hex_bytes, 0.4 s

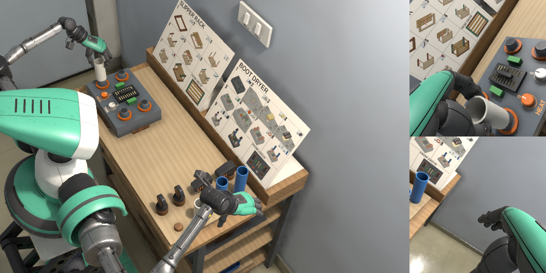R 160 1273 737, 0 100 0, 84 0 54, 96, tips 15 -12 123, 21 106 124, 4 106 125, -13 107 122, -28 104 102. L -372 1411 1525, 0 100 -1, -100 0 -6, 34, tips 15 -21 124, 25 -70 125, 6 -70 125, -10 -43 56, -22 -42 51. Base. Camera 2378, 4 77 63, 100 -5 0

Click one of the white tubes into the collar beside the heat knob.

8008008008008008000008008008008008008008008008008008008008008008007F98008A5800800800CAE800800800800800800800800800800800800800800800800800800
